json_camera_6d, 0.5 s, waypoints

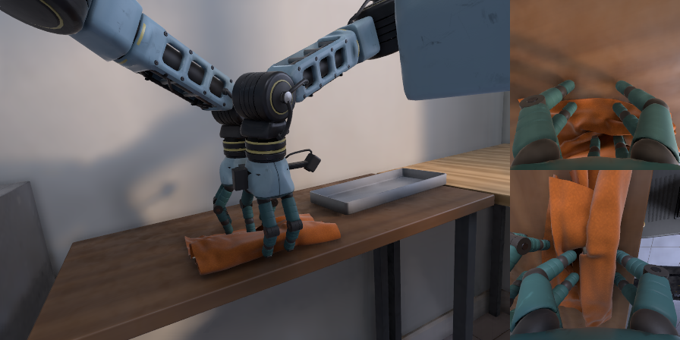R 23 107 471, 5 95 32, 38 28 -88, 49, tips 19 -33 131, 19 32 131, -19 32 131, -19 -33 131. L -17 100 569, 8 96 27, 99 -11 12, 56, tips 18 36 131, 19 -36 131, -19 -36 132, -19 35 131. Base. Camera 216, -11 -98 -18
{"right": {"position": [0.023, 0.107, 0.471], "rotation": [0.923, -0.166, 0.346, 0.381, 0.281, -0.881], "gripper": 0.049, "thumb": [0.019, -0.033, 0.131], "index": [0.019, 0.032, 0.131], "middle": [-0.019, 0.032, 0.131], "ring": [-0.019, -0.033, 0.131]}, "left": {"position": [-0.017, 0.100, 0.569], "rotation": [-0.145, -0.253, 0.957, 0.987, -0.112, 0.120], "gripper": 0.056, "thumb": [0.018, 0.036, 0.131], "index": [0.019, -0.036, 0.131], "middle": [-0.019, -0.036, 0.132], "ring": [-0.019, 0.035, 0.131]}, "base": [0.000, 0.000, 0.000]}

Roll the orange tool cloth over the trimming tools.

{"right": {"position": [0.023, 0.107, 0.471], "rotation": [0.923, -0.166, 0.346, 0.381, 0.280, -0.881], "gripper": 0.049, "thumb": [0.019, -0.033, 0.131], "index": [0.019, 0.032, 0.131], "middle": [-0.019, 0.032, 0.131], "ring": [-0.019, -0.033, 0.131]}, "left": {"position": [-0.026, 0.099, 0.591], "rotation": [-0.172, -0.249, 0.953, 0.983, -0.111, 0.148], "gripper": 0.056, "thumb": [0.018, 0.036, 0.131], "index": [0.019, -0.036, 0.131], "middle": [-0.019, -0.036, 0.131], "ring": [-0.019, 0.036, 0.131]}, "base": [0.000, 0.000, -0.001]}
